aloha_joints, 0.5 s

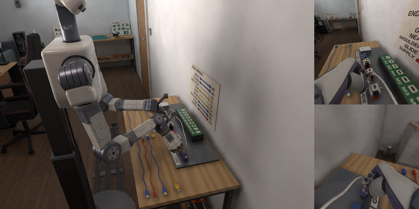R joints 8 6 -36 88 -38 -85 135, 525 -152 83, 57 8 -82, 10 -99 -3, 0, tips 15 37 124, 16 60 125, 7 45 63, -10 43 56, -22 42 51. L joints 6 1 -34 94 -45 -97 134, 505 154 126, 57 4 -82, 8 -100 0, 1, tips 15 -36 124, 16 -59 126, 7 -45 64, -11 -43 57, -22 -41 51. Torso joints 886. Base. Camera 205 -983 850, 18 86 -48, 97 -23 -4
[0.113, 0.020, -0.595, 1.634, -0.785, -1.686, 2.338, 0.01, 0.015, -0.036, 0.124, 0.016, -0.059, 0.126, 0.007, -0.045, 0.064, -0.011, -0.043, 0.057, -0.022, -0.041, 0.051, 0.133, 0.109, -0.635, 1.543, -0.661, -1.481, 2.352, 0.00, 0.015, 0.037, 0.124, 0.016, 0.060, 0.125, 0.007, 0.045, 0.063, -0.010, 0.043, 0.056, -0.022, 0.042, 0.051, 0.886, 0.000, 0.000, 0.000]

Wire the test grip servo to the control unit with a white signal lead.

[0.116, 0.018, -0.594, 1.628, -0.784, -1.684, 2.339, 0.00, 0.017, -0.043, 0.122, 0.017, -0.052, 0.124, 0.007, -0.045, 0.064, -0.011, -0.043, 0.057, -0.021, -0.041, 0.051, 0.139, 0.111, -0.650, 1.490, -0.657, -1.450, 2.393, 0.00, 0.018, 0.055, 0.117, 0.019, 0.042, 0.119, 0.007, 0.045, 0.063, -0.011, 0.043, 0.056, -0.022, 0.042, 0.051, 0.886, 0.000, 0.000, 0.000]
